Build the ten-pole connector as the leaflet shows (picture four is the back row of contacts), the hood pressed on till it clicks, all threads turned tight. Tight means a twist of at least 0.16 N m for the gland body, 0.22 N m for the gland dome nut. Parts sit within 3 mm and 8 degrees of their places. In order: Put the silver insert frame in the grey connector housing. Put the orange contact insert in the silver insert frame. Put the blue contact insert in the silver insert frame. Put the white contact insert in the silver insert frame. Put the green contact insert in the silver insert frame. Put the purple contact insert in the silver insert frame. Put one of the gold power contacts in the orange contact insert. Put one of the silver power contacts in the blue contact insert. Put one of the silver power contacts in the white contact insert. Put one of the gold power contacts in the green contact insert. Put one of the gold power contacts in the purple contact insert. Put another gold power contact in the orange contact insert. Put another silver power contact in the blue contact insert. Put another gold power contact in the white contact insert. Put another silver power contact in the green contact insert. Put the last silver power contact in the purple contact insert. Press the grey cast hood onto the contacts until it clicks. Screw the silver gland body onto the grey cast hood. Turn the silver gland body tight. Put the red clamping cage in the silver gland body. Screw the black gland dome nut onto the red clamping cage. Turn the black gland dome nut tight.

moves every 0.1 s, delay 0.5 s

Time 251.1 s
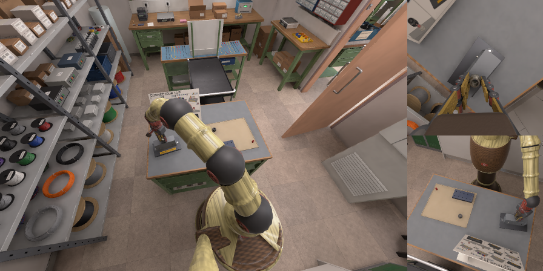C558 R424725383499600500580501440030e480587324

R502499499500532500500
R502499499500529500500
R503499498500519500500
hold
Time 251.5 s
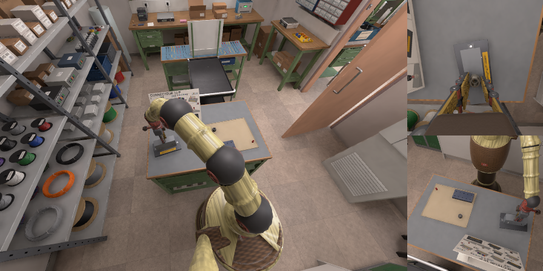C558 R424725383500600501506501400030e480587324

hold
hold
R504499497499503499510
hold
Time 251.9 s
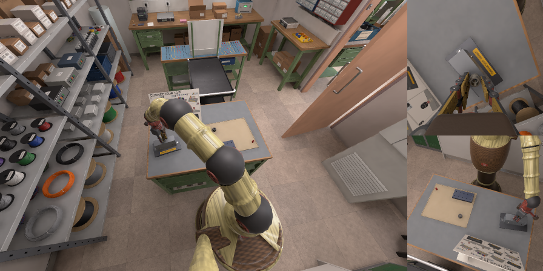C558 R424725383500600501468501405030e480587324

hold
hold
hold
hold
R501499500
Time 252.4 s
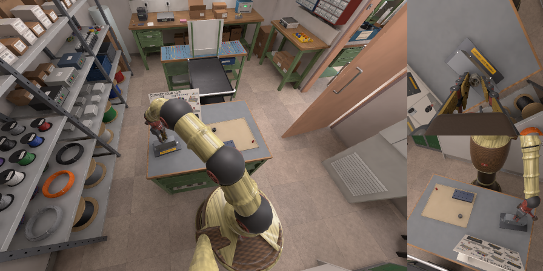C558 R424725383500600501464500407030e480587323

hold
R500496500
R500489500
R500481499
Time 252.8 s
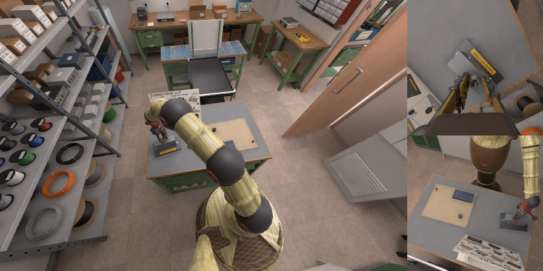C558 R424725383500600500462500407038e480587324

R502474499
R507478499500497500486
R514486500500491500500
R529497501500483500500
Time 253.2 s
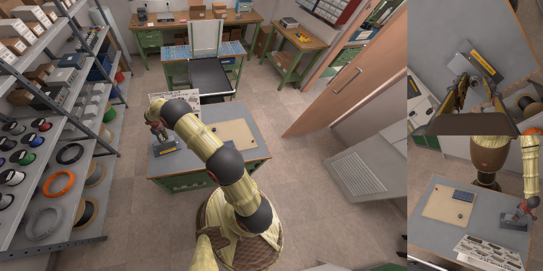C558 R424725383501600500461500408040e479588324

R545502503500476500500
R559505503499471500500
R567506503499470501500
R570506504500470501500
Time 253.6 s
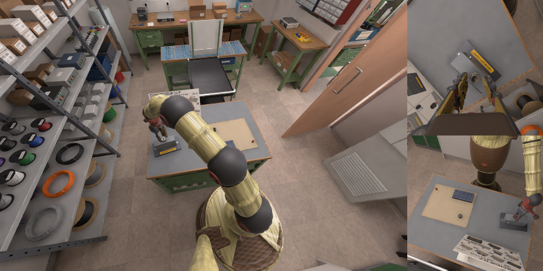C558 R425716383500600500464500407040e483581322

R571506504500469500500
R571506503500469499500
R570507503500469499500
R570507504500469499500
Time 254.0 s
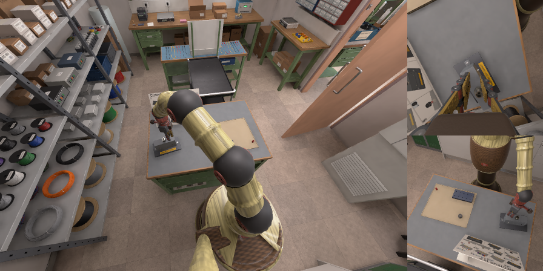C558 R441718384500600500493500400026e490577323

R571507504500469499500
R571507504500470500500
R571507504500470500500
R571507504500469499500
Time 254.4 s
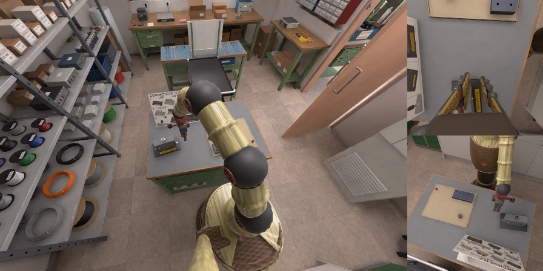C558 R472721386499600500540500408026e507571327

R571506504501469499500
R570507504500469499500
R570507504500469499500
R571508504500469499500
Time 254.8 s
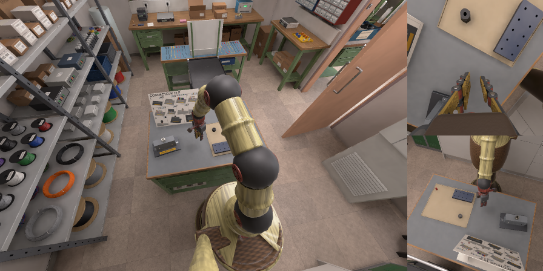C558 R501725387499600500575501433026e522570330

R571507505501470499500
R571507505501470499500
R570506505500469499500
R570507505500469499500
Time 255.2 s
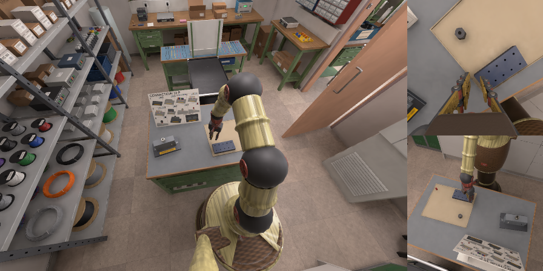C558 R529728389499600500596501471026e537571333

R570507505501469499500
R568507505501470499500
R565506504500470499500
R557506504500470499500
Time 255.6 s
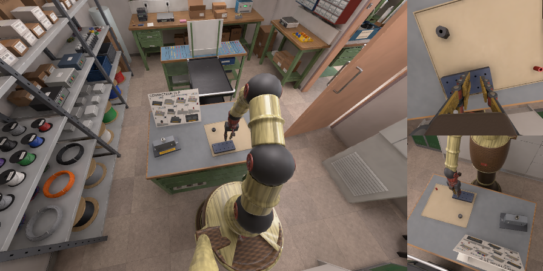C558 R554732390499600500600501509026e550573335

R547507503501472499500
R535508502501477499500
R524510501500484499500
R513509501500490499500
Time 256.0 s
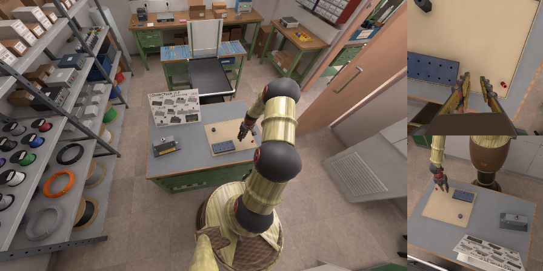C558 R582735392499600500587501550026e566578336

R505505501
R501501500
R500499499501500499500
hold
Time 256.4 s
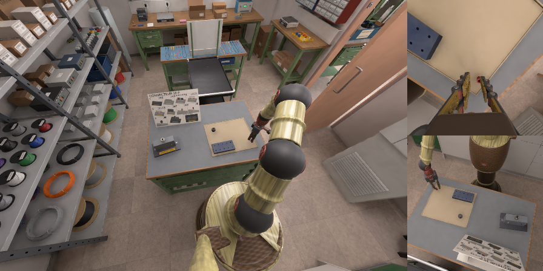C558 R602739393499600500562501579026e578585336

R499498499
hold
hold
hold
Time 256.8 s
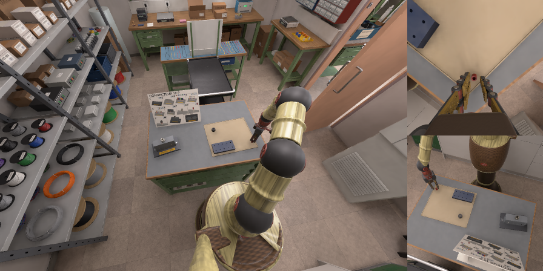C558 R606742394499600500554501584026e580588337

R497498499
hold
hold
R499498499
hold
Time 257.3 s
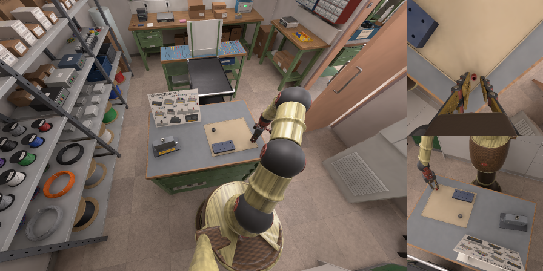C558 R606742394500600500554500584026e580588337

hold
hold
hold
hold
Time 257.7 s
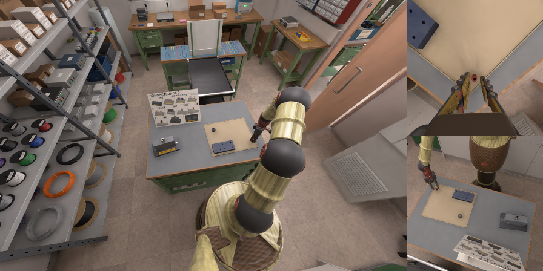C558 R605742394500600500554500584026e580588337

R500501497
R501504496
R500506497
R500505499500500500481
R499506499
R499506498
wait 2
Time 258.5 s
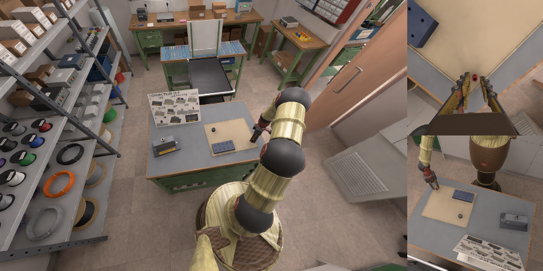C558 R606744393500600500554500584026e581589338

hold
R499498498500500500493
R499498499500500500493
R499498499500500500493
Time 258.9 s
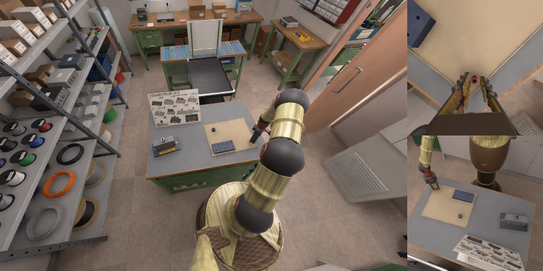C558 R605747393500600500554500584020e581591339

hold
hold
hold
hold
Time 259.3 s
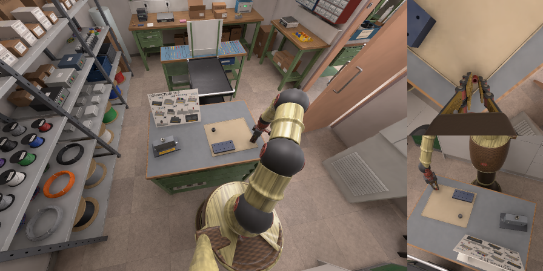C558 R605747393500600500554500584014e581591339

hold
R499492499
R496486499500498500500
R484479498500492500500
R470478496500485500500
R454480496500480500500
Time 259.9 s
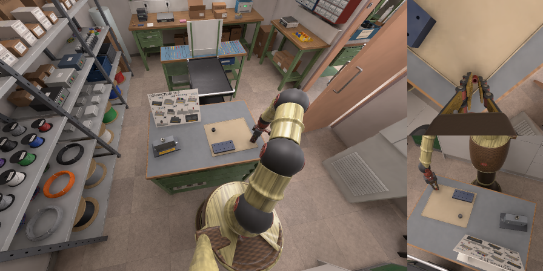C558 R605747393500600500554500584013e581591339

R441485495500478500500
R434488495500477500500
R432488495500476500500
R432487494499476501500
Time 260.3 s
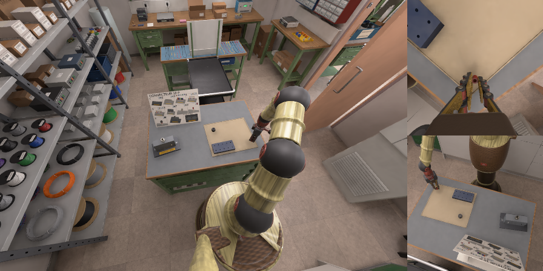C558 R601741393500600500548500588013e578587337

R432487493500476501500
R432487494500476502500
R432487494500476502500
R431487494499477501500
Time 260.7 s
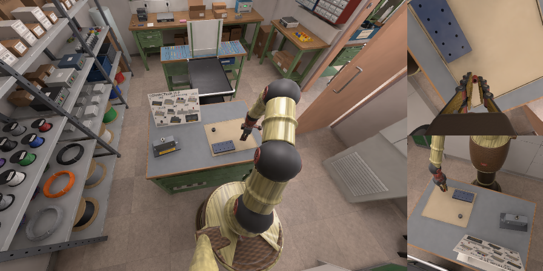C558 R578736392501600500519499598013e565579336

R431487495500477501500
R431488495500476501500
R432487495500476501500
R432487495499476501500
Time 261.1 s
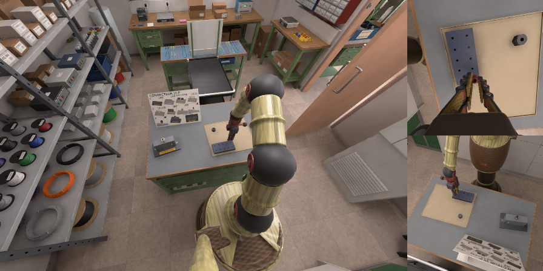C558 R550731390501600500485500599013e549573334

R432487495499477502500
R433487495499477502500
R433487496500476502500
R433487495500476501500
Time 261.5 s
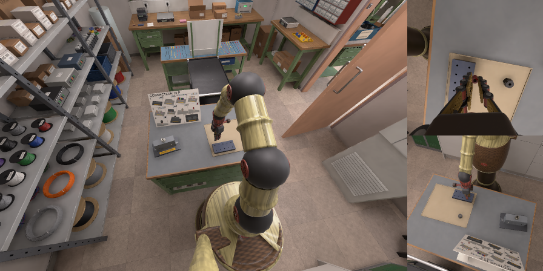C558 R519726388502600500449500586013e529569330

R433487495500476501500
R433487495500477501500
R432487496500477502500
R433488496499476501500
